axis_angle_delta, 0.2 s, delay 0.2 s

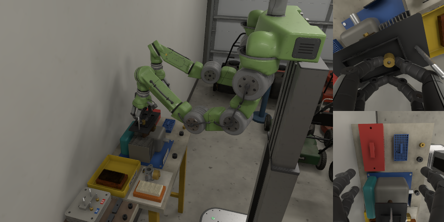R 554 -203 1110, 0 0 -100, -100 -1 0, 115, tips 18 -66 147, 18 65 147, -18 66 147, -18 -66 147. L 566 27 1074, 14 -7 -99, 46 89 0, 14, tips 18 16 146, 18 -14 146, -18 -6 143, -18 6 143. Base. Camera 156 1040 1771, 23 -83 -51, -96 -27 0

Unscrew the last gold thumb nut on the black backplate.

right position: 0.0 0.0 0.0; gripper: 11.6; thumb: 0.0 0.0 0.0; index: 0.0 0.0 0.0; middle: 0.0 0.0 0.0; ring: 0.0 0.0 0.0
left position: -0.8 -0.7 1.0; rotation: 0.01 0.00 -1.00 36.1; gripper: 2.0; thumb: 0.0 0.4 0.0; index: 0.0 -0.3 0.0; middle: 0.0 -0.3 0.0; ring: 0.0 0.3 0.0
base: 0.0 0.0 0.0
